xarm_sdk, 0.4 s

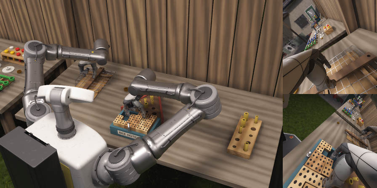R 481 32 80, 7 -23 -97, -15 96 -24, 43, tips 12 10 134, 16 92 135, 7 47 80, -11 43 71. L 614 484 70, 0 0 -100, 33 -94 0, 25, tips 14 -22 134, 17 -79 136, 6 -47 80, -11 -44 71. Base. Camera -512 -833 1188, 62 51 -60, 61 -79 -4
right.set_servo_cartesian([481.1, 31.6, 80.2, -166.0, 1.7, -170.8])
right.set_gripper_position(353)
right.move_thumb(12.0, 10.3, 133.7)
right.move_index(16.3, 92.0, 135.3)
right.move_middle(7.0, 47.1, 80.0)
right.move_ring(-10.6, 43.2, 71.1)
left.set_servo_cartesian([614.3, 483.5, 70.2, -180.0, 0.1, 19.2])
left.set_gripper_position(206)
left.move_thumb(13.8, -21.6, 134.0)
left.move_index(16.7, -79.4, 135.7)
left.move_middle(6.2, -46.6, 80.0)
left.move_ring(-10.7, -43.8, 71.4)
base.move(0.0, 0.0, 0.0)

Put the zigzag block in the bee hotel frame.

right.set_servo_cartesian([481.2, 31.4, 83.3, -165.9, 1.7, -170.8])
right.set_gripper_position(348)
right.move_thumb(11.7, 10.6, 133.7)
right.move_index(16.4, 91.7, 135.3)
right.move_middle(7.0, 47.1, 80.1)
right.move_ring(-10.6, 43.6, 70.6)
left.set_servo_cartesian([614.5, 483.3, 70.0, -179.9, 0.1, 19.2])
left.set_gripper_position(209)
left.move_thumb(13.7, -22.0, 134.7)
left.move_index(16.5, -79.6, 135.7)
left.move_middle(6.1, -46.6, 80.1)
left.move_ring(-10.7, -43.9, 71.4)
